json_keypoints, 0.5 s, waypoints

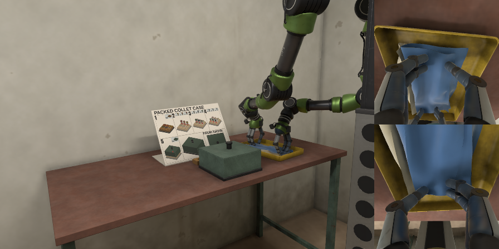R 372 -28 34, 0 0 -100, 5 -100 0, 34, tips 0 -25 145, 12 25 146, -12 25 146. L 562 -33 34, 0 0 -100, 2 -100 0, 33, tips 0 25 145, 12 -25 147, -12 -25 146. Base. Camera -560 1106 474, 84 -50 -20, -52 -85 -4
{"right": {"points": [371.5, -27.5, 153.6, 370.2, -1.3, 33.5, 372.9, -54.8, 33.8], "thumb": [0.0, -25.3, 144.7], "index": [11.5, 25.3, 146.1], "middle": [-11.5, 25.4, 146.2]}, "left": {"points": [562.4, -33.6, 154.1, 562.7, -59.7, 34.1, 561.7, -7.2, 34.2], "thumb": [0.0, 24.8, 145.3], "index": [11.5, -24.6, 146.6], "middle": [-11.5, -24.9, 146.4]}, "base": [0.0, 0.0, 0.000]}

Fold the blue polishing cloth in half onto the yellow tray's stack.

{"right": {"points": [371.2, -24.3, 146.9, 370.4, -4.1, 26.9, 372.5, -45.3, 27.0], "thumb": [0.0, -18.6, 145.3], "index": [11.5, 19.3, 146.4], "middle": [-11.5, 19.4, 146.4]}, "left": {"points": [562.9, -29.7, 147.7, 562.9, -48.3, 27.7, 562.1, -11.8, 27.6], "thumb": [0.0, 15.0, 142.5], "index": [11.5, -16.4, 144.8], "middle": [-11.5, -16.9, 145.0]}}
